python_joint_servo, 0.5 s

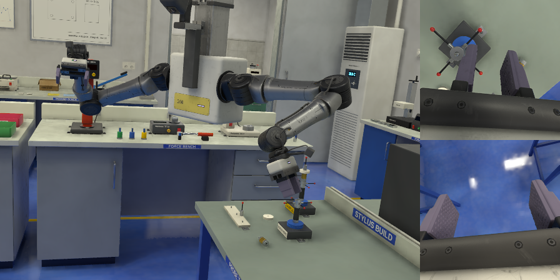R joints 47 49 -13 120 -96 82 -4, 504 -255 1203, 52 64 -57, 79 -61 4, 94. L joints 53 103 -80 118 54 -77 -60, 283 640 953, -2 52 -85, 100 4 0, 33. Torso joints 356. Base. Camera 1478 1315 1384, -74 -64 -21, -66 75 8
right.servo_j([0.817, 0.860, -0.233, 2.097, -1.678, 1.430, -0.067])
right.gripper.move(0.094)
left.servo_j([0.926, 1.791, -1.398, 2.060, 0.937, -1.342, -1.042])
left.gripper.move(0.033)
torso.move(0.356)
base.move(0.000, 0.000, 0.000)

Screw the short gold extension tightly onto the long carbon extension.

left.servo_j([0.847, 1.557, -1.397, 1.945, 0.615, -1.303, -1.110])
